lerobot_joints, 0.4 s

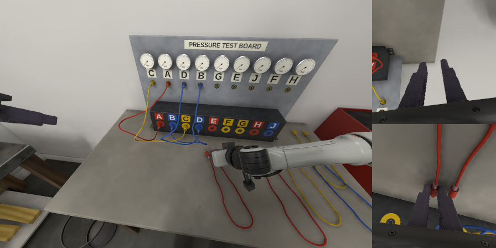R joints 84 50 -111 131 -152 68 -90, 474 -161 17, 64 9 -76, -14 99 0, 15. L joints 116 90 -87 131 -97 82 -139, 442 369 264, 64 -1 -77, 0 100 0, 26. Torso joints 361. Base. Head -4 42. Camera 153 -6 487, 74 -5 -67, -7 -100 0
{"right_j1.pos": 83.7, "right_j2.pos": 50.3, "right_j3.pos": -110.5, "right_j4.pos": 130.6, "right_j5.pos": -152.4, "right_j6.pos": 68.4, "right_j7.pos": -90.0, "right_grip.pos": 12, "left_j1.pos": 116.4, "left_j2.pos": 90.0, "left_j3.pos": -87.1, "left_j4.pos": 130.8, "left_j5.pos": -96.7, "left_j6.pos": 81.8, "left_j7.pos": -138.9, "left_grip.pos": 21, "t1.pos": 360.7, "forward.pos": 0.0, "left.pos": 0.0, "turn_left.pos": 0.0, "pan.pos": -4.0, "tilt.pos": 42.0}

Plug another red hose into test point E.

{"right_j1.pos": 84.1, "right_j2.pos": 50.0, "right_j3.pos": -109.8, "right_j4.pos": 132.0, "right_j5.pos": -151.6, "right_j6.pos": 71.0, "right_j7.pos": -88.6, "right_grip.pos": 0, "left_j1.pos": 116.4, "left_j2.pos": 90.1, "left_j3.pos": -87.1, "left_j4.pos": 130.8, "left_j5.pos": -96.7, "left_j6.pos": 81.8, "left_j7.pos": -138.9, "left_grip.pos": 21, "t1.pos": 360.7, "forward.pos": 0.2, "left.pos": 0.0, "turn_left.pos": 0.0, "pan.pos": -4.1, "tilt.pos": 42.0}
